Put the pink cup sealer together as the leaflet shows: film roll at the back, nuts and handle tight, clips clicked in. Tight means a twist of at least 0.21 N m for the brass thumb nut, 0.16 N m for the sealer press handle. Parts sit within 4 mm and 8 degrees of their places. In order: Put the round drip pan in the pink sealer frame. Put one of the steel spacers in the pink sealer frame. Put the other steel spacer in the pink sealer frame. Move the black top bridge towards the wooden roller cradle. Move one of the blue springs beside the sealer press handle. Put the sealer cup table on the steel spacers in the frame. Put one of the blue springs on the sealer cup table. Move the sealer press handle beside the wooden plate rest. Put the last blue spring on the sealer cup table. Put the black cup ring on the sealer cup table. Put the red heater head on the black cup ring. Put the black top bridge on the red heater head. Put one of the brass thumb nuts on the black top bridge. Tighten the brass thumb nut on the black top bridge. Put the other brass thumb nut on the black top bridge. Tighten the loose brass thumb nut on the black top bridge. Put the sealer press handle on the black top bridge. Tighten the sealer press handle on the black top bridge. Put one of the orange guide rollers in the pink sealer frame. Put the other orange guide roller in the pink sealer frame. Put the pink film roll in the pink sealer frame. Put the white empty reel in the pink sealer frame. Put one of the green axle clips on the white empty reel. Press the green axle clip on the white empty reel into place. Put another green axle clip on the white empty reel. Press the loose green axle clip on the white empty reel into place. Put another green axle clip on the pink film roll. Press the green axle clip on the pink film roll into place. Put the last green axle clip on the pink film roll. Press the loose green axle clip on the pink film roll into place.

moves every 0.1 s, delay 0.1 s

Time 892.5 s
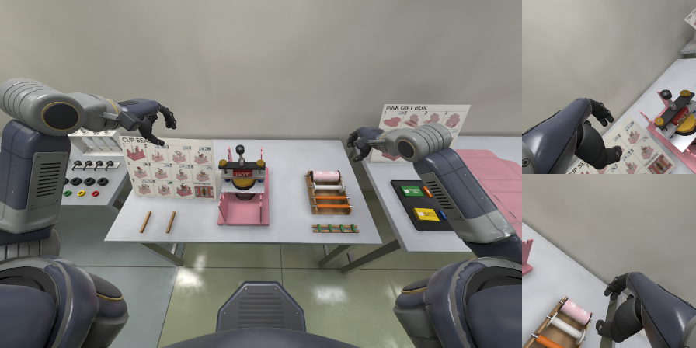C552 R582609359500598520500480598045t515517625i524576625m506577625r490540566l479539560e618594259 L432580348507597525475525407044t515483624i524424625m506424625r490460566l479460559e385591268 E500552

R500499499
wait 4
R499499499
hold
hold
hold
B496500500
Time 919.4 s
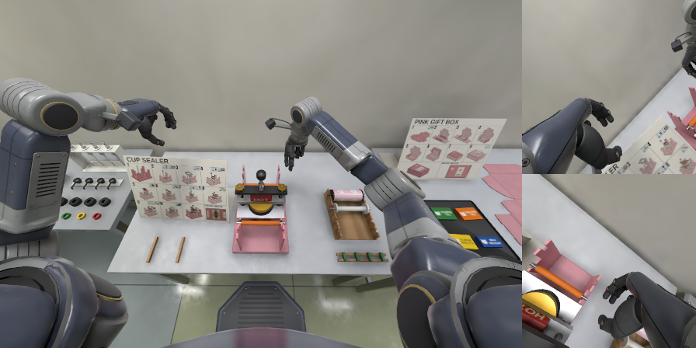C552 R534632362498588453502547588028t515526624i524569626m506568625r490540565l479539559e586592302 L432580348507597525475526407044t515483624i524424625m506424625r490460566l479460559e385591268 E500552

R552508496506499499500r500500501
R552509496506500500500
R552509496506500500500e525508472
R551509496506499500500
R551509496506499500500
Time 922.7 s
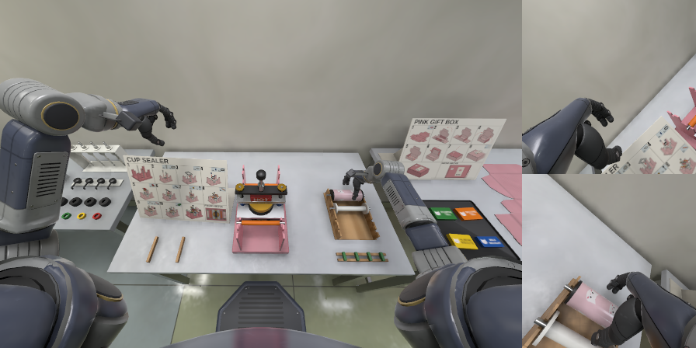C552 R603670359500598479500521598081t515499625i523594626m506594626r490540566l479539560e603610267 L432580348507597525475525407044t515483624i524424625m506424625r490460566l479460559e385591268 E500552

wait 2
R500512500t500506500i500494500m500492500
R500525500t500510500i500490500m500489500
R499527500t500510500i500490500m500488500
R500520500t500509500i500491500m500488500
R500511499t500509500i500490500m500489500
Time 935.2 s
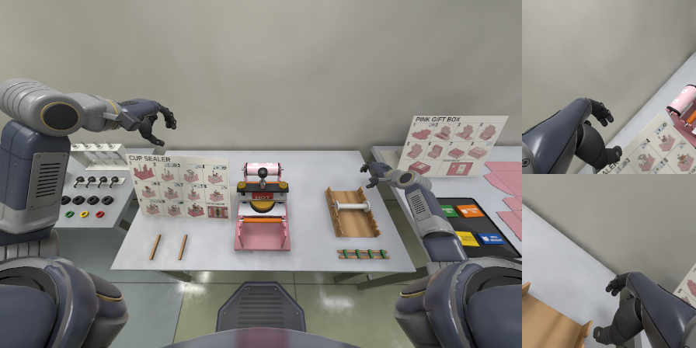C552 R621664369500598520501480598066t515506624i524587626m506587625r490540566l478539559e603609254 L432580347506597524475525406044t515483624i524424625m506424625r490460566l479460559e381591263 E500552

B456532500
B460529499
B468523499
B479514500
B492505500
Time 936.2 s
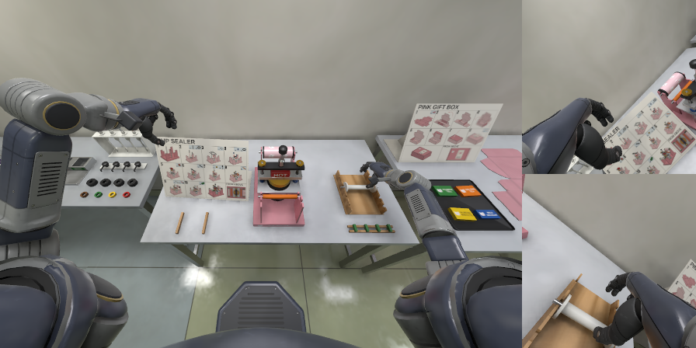C552 R622664371500598520501480598066t515506624i524587626m506587625r490540566l478539559e606609259 L432580348506597524475525407044t515483624i524424625m506424625r490460566l479460559e384591268 E500552

hold
hold
hold
hold
R500507498t500505500i500496500m500495500
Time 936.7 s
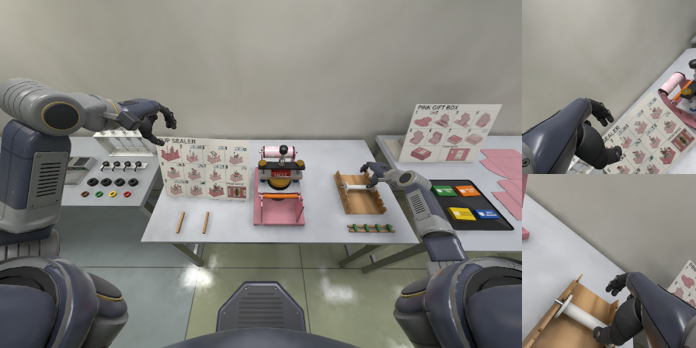C552 R622663371500598520501480598066t515506624i524587626m506587625r490540566l478539559e606609260 L432580348507597525475525407044t515483624i524424625m506424625r490460566l479460559e385591268 E500552

R501515498
R501516499t500505500i500496500m500495500
R501512499t500504500i500496500m500496500
R501506499t500504500i500498500m500498500
R500501499t500514498i499493499m500494499r500500498l501500498
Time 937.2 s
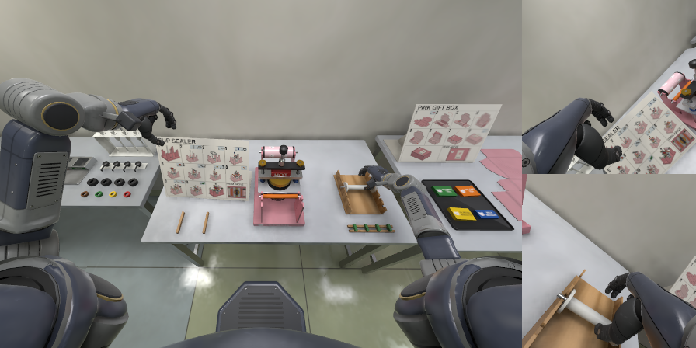C552 R623670371500598520501480598053t515513624i524581626m506581625r490540566l478539559e604611261 L432580348507597525475525407044t515483624i524424625m506424625r490460566l479460559e385591268 E500552

Rt500503500i500498500m500498500r499500500l501500500
Rt500498500m500500501l500500501
R500501499t500500501i500497501m500497501r500500501
R500512499500499500500t500510500i500488500m500488500
R500523499i500487500m500487500
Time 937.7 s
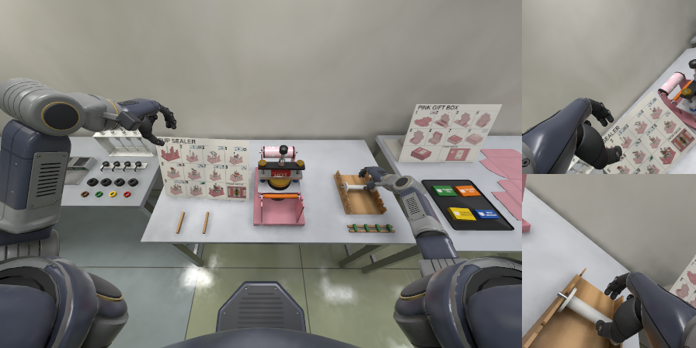C552 R623671371500598521500479598043t515518624i523577626m506576626r490540566l478539560e603611262 L432580348507597525475526407044t515483624i524424625m506424625r490460566l479460559e385591269 E500552

R499525499t500511500i500486500m500487500
R499521499t500510500i500491500m500489500
R500511499501500500500t500509500i500493499m500494499
Rt500502499m500497499
Rt501511496i499492497m499494497r500500498l501500498
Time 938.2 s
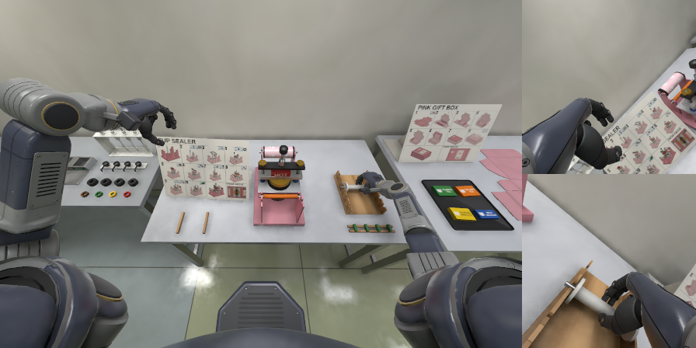C552 R623680371500598522500478598018t515529625i524562626m507562626r490540566l478539560e600613266 L432580348507597525475526407044t515483624i524424625m506424625r490460566l479460559e385591269 E500552

R499504498t502519493i498488496m499490495r500500497
Rt502522492i498487496m499489495l501500497
Rr500500497
Rr500500497l501500497
Rr500500497
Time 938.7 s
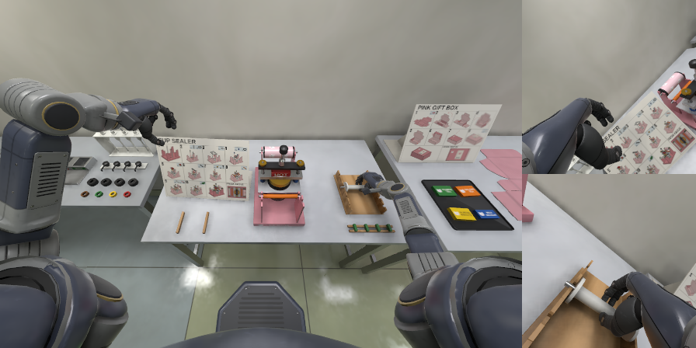C552 R623680371500598522500478598017t515530624i524562626m506562625r490540562l479539557e600613265 L432580348507597525475526407044t515483624i524424625m506424625r490460566l479460559e385591269 E500552

hold
Rr500500497l500500498
hold
hold
R500486498r499501498l500501498
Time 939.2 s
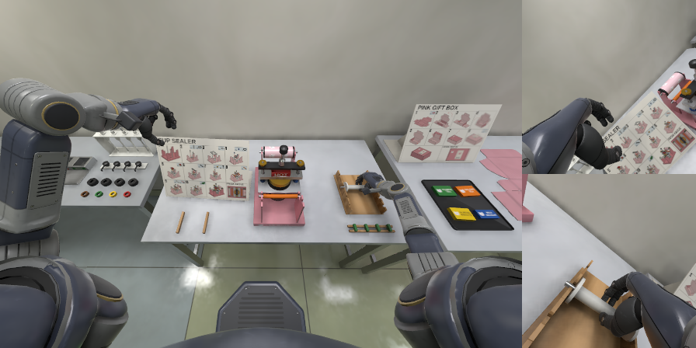C552 R623680371500598522500478598017t515530624i524562626m506562625r491540558l479539553e600613265 L432580348507597525475526407044t515483624i524424625m506424625r490460566l479460559e385591269 E500552

R499467498e515491489
R500451499t502517495i498488496m500490497e520486486
R496448497t501506498m500496499r500502499l500501499
R480456491498500501500t499490505i501504502m501505504r500500509l500499508
R472473489t499494503i500502501m500503502
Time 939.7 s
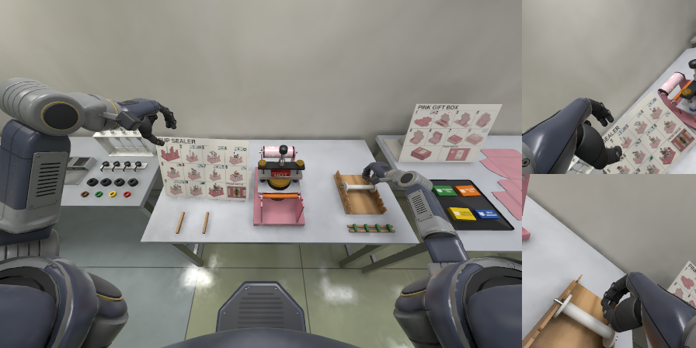C552 R619658369500598520500480598000t516544621i523554624m506552623r490541558l478540553e607609257 L432580348507597525475526407044t515483624i524424625m506424625r490460566l479460559e385591269 E500552

R483490493499500500500t499491504i500504502m500505503r500499508
Rt499497502i500502501r500500502
Rr500500501
R500499499500500500500
hold
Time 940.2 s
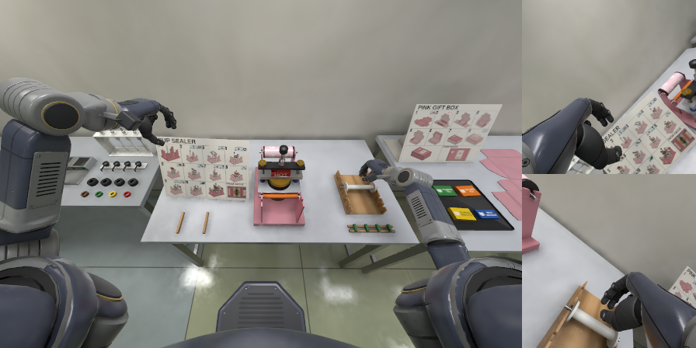C552 R615656368500598519500481598006t515536625i524557626m506557626r490540566l478539560e607610255 L432580348507597525475525407044t515483624i524424625m506424625r490460566l479460559e385591269 E500552

hold
hold
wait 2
R506510502t500499500i500501500m500501500
R511521504501500500500t500491500i500510500m500510500
R513526505t500482500i500517500m500518500
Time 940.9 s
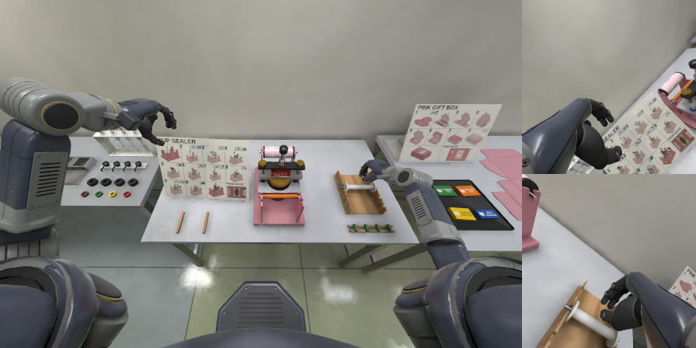C552 R617659369500598519500481598007t515536625i524558626m506558626r490540566l478539560e606610257 L432580348507597525475526407044t515483624i524424625m506424625r490460566l479460559e385591269 E500552

R514525505501500500500t500480500i500519500m500520500
R511520504i500513500
R507514502t500493499
R503507500
R501501499501501500500
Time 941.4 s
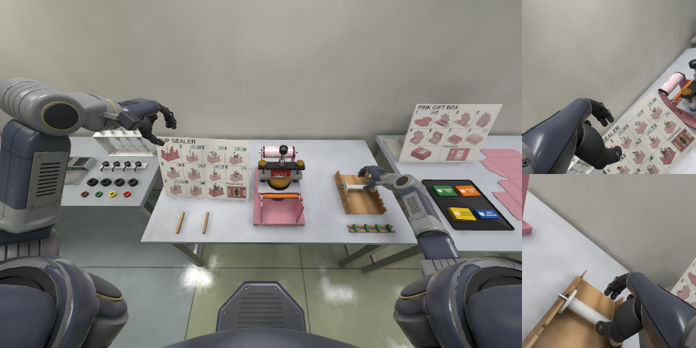C552 R622670371500598520500480598049t515515625i524579626m506579626r490540566l478539560e604611262 L432580348507597525475525407044t515483624i524424625m506424625r490460566l479460559e385591268 E500552

R500499499
hold
R500501499t500505501i500495500m500495500
R500512499500500499500t500513501i500487500m500488500
R500523499t500512500i500487500m500487500
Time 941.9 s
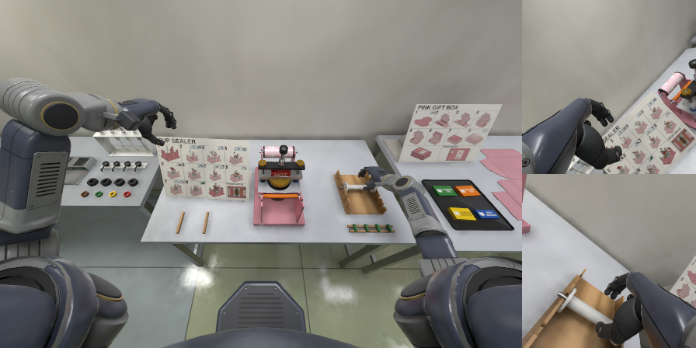C552 R623671371500598521501479598045t515517625i524576626m506577626r490540566l478539560e603611262 L432580348507597525475526407044t515483624i524424625m506424625r490460566l479460559e385591269 E500552

R499525499t500513499i500486499m500487499
R499520499t500512499i500493499m500488499
R500511499i500494500m500495500
Rt501502499i499498499m500499499
Rt502510496i499493498m500496497r500500498l501500498
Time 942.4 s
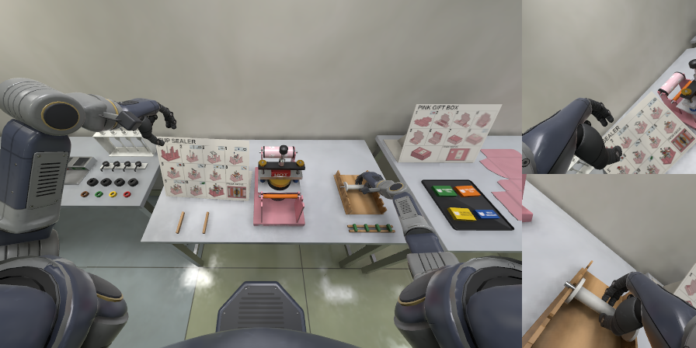C552 R623680372501598522500478598018t515530625i524563626m506563626r490540566l478539560e600613266 L433580348507597525475526407044t515483624i524424625m506424625r490460566l479460559e385591269 E500552

Rt502518493i498489496m500491495r500500497
Rt502521493i498488496m500489496l501500497
Ri498488496r500500497
Rr500500497l500500498
Rm499490496r500500497l500500498
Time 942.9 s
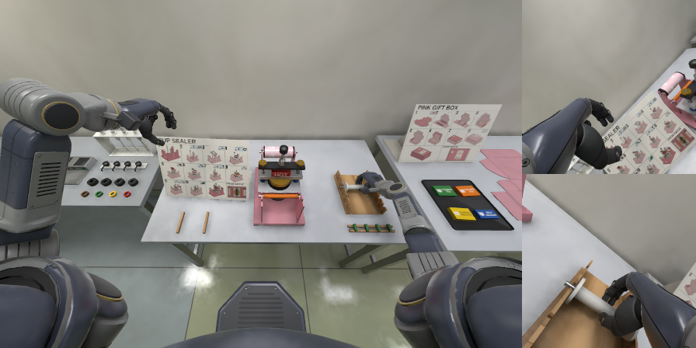C552 R623680372501598521501479598017t515530624i524562625m507562625r490540562l479539556e600613266 L433580348507597525475526407044t515483624i524424625m506424625r490460566l479460559e385591269 E500552

Ri498488496r500500497l500500498
hold
Rr500501497l500501498
hold
R499500498
R500485498t503521493r500501498l500501498e509494494
R500467499e515490489
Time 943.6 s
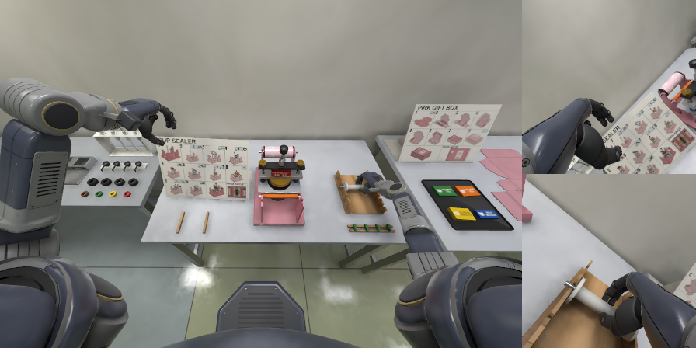C552 R623680371500598521500479598017t515530624i524562625m507562625r490541558l479541553e601612264 L432580348507597525475525407044t515483624i524424625m506424625r490460566l479460559e385591269 E500552

R500451499e518487487
R495447496r499501499
R480455491499500500500
R463468486497500500500
R454478483497500500500
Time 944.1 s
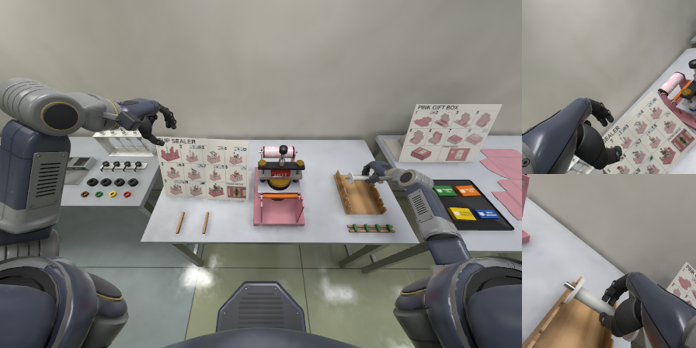C552 R617657369501598520500480598017t515530624i524562625m507562625r490542556l478541551e607609255 L432580348507597525475526407044t515483624i524424625m506424625r490460566l479460559e385591269 E500552

R452481481497500500500
R450482480497499501500e493509490
R450482481497499501500e493507494
R451482481497500500500e492508498
R450482481497500500500e491508502
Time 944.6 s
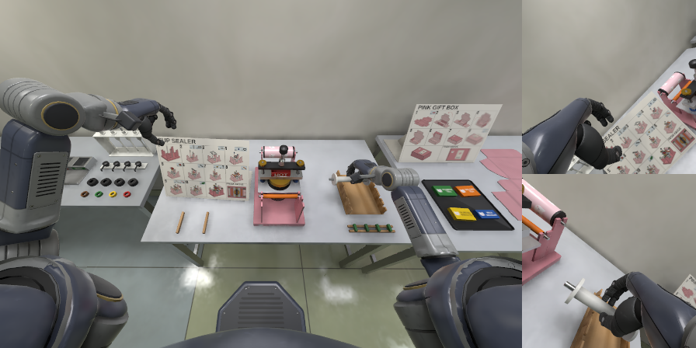C552 R591647359501599515500485599017t515530624i524562625m507562625r490542556l478541551e603615249 L432580348507597525475525407044t515483624i524424625m506424625r490460566l479460559e385591269 E500552

R450483481496499501500e492507506
R450483481496499501500e493505510
R451482481497500500500e493503514
R451482481497500500500e493502518
R451483480496499500500e493501523
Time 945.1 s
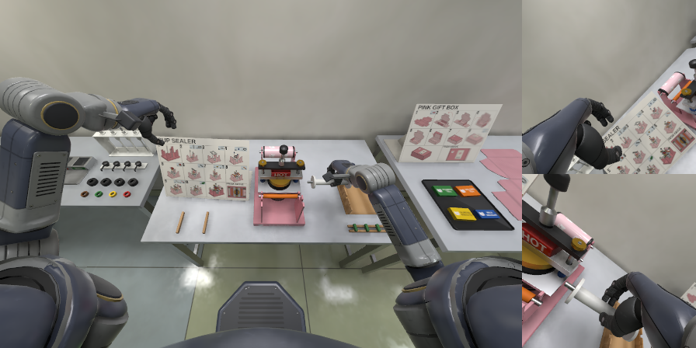C552 R564637348501600509501491600017t515530624i524562625m507562625r490542556l478541551e598618254 L432580348507597525475525407044t515483624i524424625m506424625r490460566l479460559e385591269 E500552

R451482480496499500500e493499529
R452482481497500500500e491497534
R452483481497500500500e487496537
R451484481497500500500e483494540
R452488481497500500500e479494540
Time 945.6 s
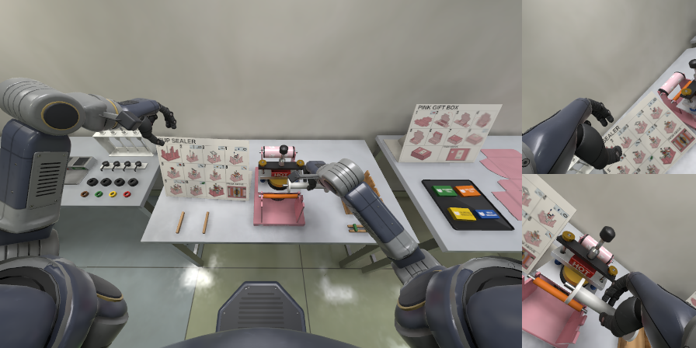C552 R537628337501600503500497600017t515530624i524562625m507562625r490542556l478541551e592616272 L432580348507597525475525407044t515483624i524424625m506424625r490460566l479460559e385591269 E500552

R460504484497499500500e480500524
R469521488e484507505
R483526492499500501500e491510492
R495522496e498509488
R500512498e500504491
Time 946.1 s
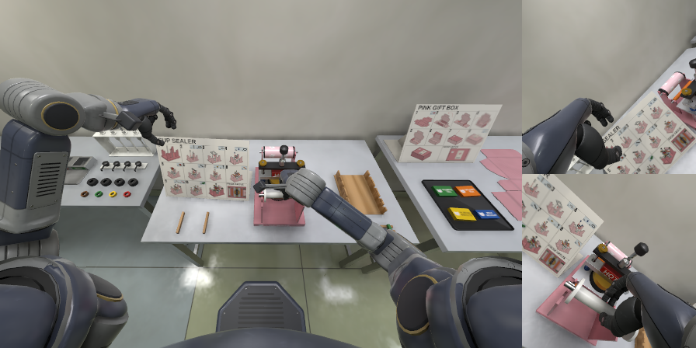C552 R521635331501600500500500600017t515530624i524562625m507562625r490542556l478541551e585619275 L433580348507597525475526407044t515483624i524424625m506424625r490460566l479460559e385591269 E500552

hold
hold
hold
R501499499
hold
R501500499
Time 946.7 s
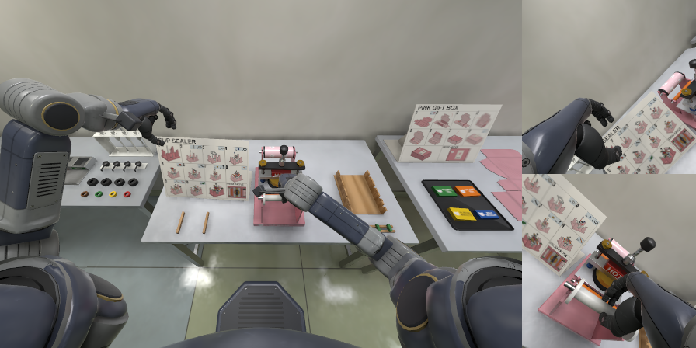C552 R521637331500600500500500600017t515530624i524562625m507562625r490542556l478541551e585620274 L432580348507597525475525407044t515483624i524424625m506424625r490460566l479460559e385591268 E500552

R501503500
R501505500
R501505500
R501504499
R501504499
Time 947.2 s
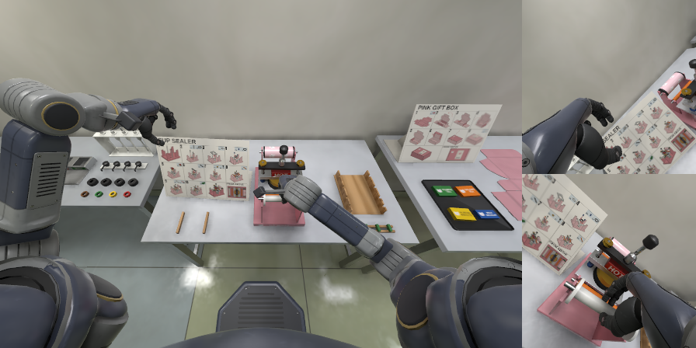C552 R521640331500600500500500600017t515530624i524562625m507562625r490542556l478541551e585620272 L432580348507597525475525407044t515483624i524424625m506424625r490460566l479460559e385591268 E500552

R501505500
R501505500
R501505499
R501504499500500501500
R501504499
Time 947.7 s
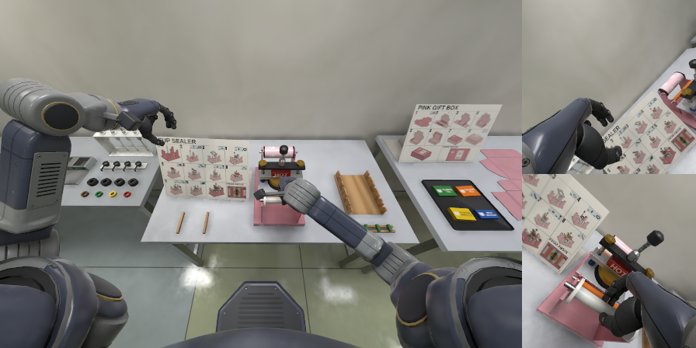C552 R521643332500600500500500600017t515530624i524562625m507562625r490542556l478541551e585621270 L432580348507597525475525407044t515483624i524424625m506424625r490460566l479460559e385591269 E500552

R501505499
R501505499
R501504499
R501504499
R501505499
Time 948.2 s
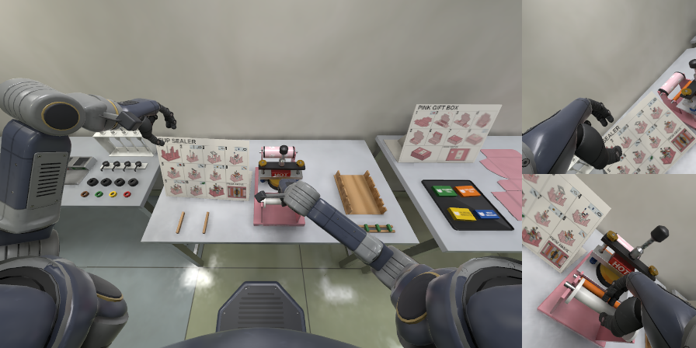C552 R521646332499600500500500600017t515530624i524562625m507562625r490542556l478541551e585622268 L432580348507597525475526407044t515483624i524424625m506424625r490460566l479460559e385591269 E500552

R500503499
hold
R501499499
hold
hold
hold
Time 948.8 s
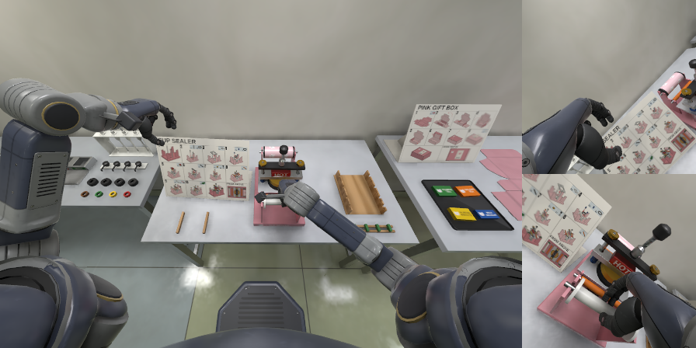C552 R521647332499600500500500600017t515530624i524562625m507562625r490542556l478541551e585622267 L432580348507597525475525407044t515483624i524424625m506424625r490460566l479460559e385591269 E500552

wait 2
R500500499t501511497i499494498m499495498
Rt500501500i500499500m500499500
Rt500499500i500502500m500502500
Rt500498500i500503500m500503500
Rt500497500i500504500m500504500
Rt500493500i500507500m500507500r500499502l500499501
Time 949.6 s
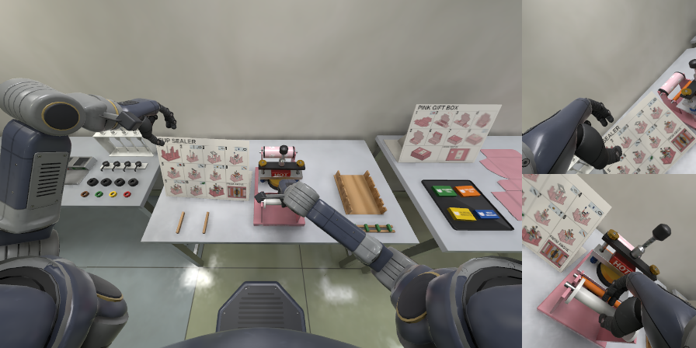C552 R521647332499600500500500600022t515527624i524564625m506564625r490542556l478541551e585622268 L432580348507597525475526407044t515483624i524424625m506424625r490460566l479460559e385591269 E500552

Rt500494500i500506500m500506500r501497503l501497503
R501499499t500497500r500499506l501498505
Ri500502500r500499504
Rm500501500r500500503
Rr500500502l500500502
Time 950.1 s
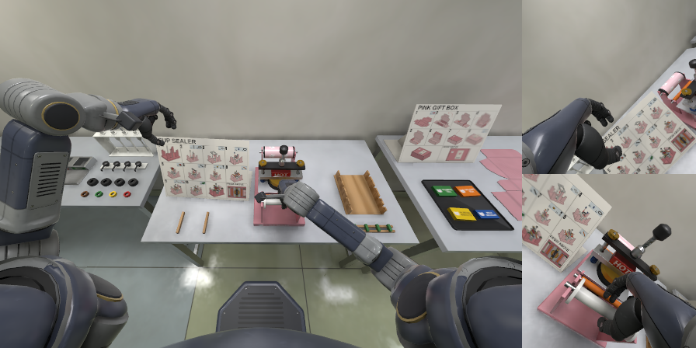C552 R521647332499600500500500600034t515522624i524571625m506571625r490540562l479539556e585622267 L432580348507597525475526407044t515483624i524424625m506424625r490460566l479460559e385591269 E500552

Rr500500502
R501491499r500500502l500500502
R501477499r500500502
R500466499r500500502l501500502
R500460499r500500502
R500464499e498485529
